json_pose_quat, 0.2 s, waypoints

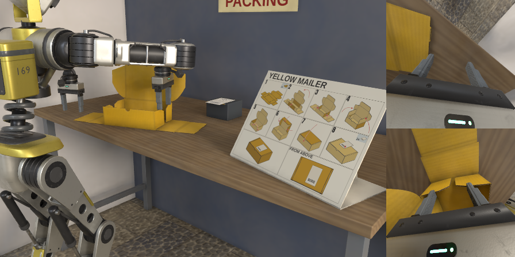R 471 -218 88, 3 0 -100, -99 -13 -3, 74. L 411 236 33, 0 0 -100, -12 99 0, 78. Base. Camera -803 -1037 438, 84 45 -29, 47 -88 -1
{"right": {"position": [0.471, -0.218, 0.088], "rotation": [0.010, -0.752, 0.659, -0.009], "gripper": 0.074}, "left": {"position": [0.411, 0.236, 0.033], "rotation": [0.002, -0.061, 0.998, -0.001], "gripper": 0.078}, "base": [0.000, 0.000, 0.000]}

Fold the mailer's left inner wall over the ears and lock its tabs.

{"right": {"position": [0.471, -0.219, 0.075], "rotation": [-0.001, -0.752, 0.659, 0.000], "gripper": 0.075}, "left": {"position": [0.413, 0.235, 0.032], "rotation": [0.001, -0.060, 0.998, 0.000]}}
